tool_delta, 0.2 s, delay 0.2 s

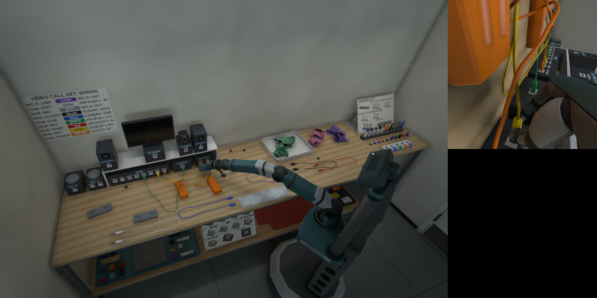R -114 1234 1227, -29 57 77, -94 0 -35, 1, tips 12 35 124, 16 56 124, 7 45 62. Base. Camera 1282, 2 66 75, 100 -3 0

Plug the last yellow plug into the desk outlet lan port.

R503500496500500500499t504513496i502487495m500500500 B500500500
